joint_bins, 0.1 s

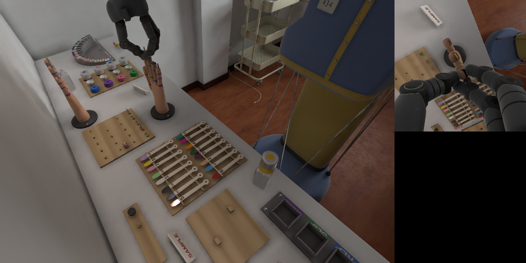R joints 134 42 -131 111 -74 33 -4, 673 -304 1044, -14 1 -99, -90 42 13, 0, tips 0 -12 175, 15 17 178, -15 -3 173. Torso joints 615. Base. Camera 853 332 1365, -32 -58 -75, -85 53 -5

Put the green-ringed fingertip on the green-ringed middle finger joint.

128 128 128 129 128 128 128 0 128 125 129 128 133 130 128 130 129 128 128 128 128
